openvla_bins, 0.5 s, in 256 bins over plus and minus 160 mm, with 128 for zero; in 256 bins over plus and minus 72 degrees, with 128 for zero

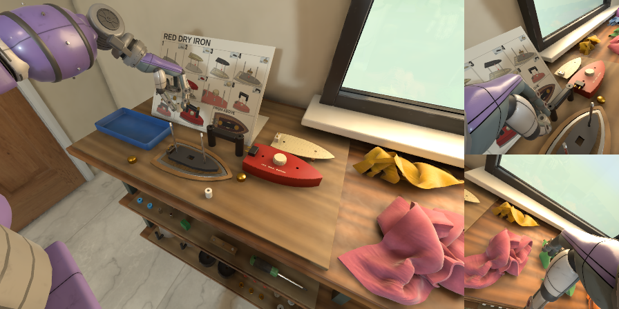R 382 142 200, 0 73 68, 65 -52 55, 96, tips 15 -12 123, 21 106 124, 4 106 125, -13 107 122. L -145 -136 563, 18 87 46, -83 39 -41, 10, tips 15 -32 125, 24 -56 126, 7 -59 126, -10 -43 56. Base. Head 41 43. Camera 458, 0 -73 -68

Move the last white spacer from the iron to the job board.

128 128 128 128 128 128 255 128 128 128 128 128 128 128 128 128 128 128 128 147 158 205 128 148 147 0 129 124 127 127 130 127 127 130 127 128 127 128 128 128 128 128 128
